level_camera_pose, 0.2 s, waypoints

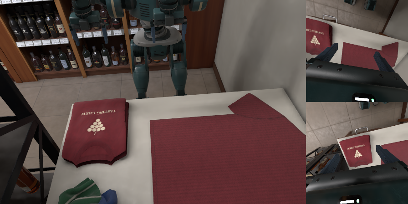R -290 516 840, 0 100 0, 100 0 6, 110. L 34 511 824, 0 100 0, 100 0 6, 110. Base. Camera 1678, -4 73 68, 100 6 0
R428629460500600500600500506110 L508628456500600500600500506110 B500500500

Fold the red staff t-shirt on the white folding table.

R427629460 L513630456500600500599500513070
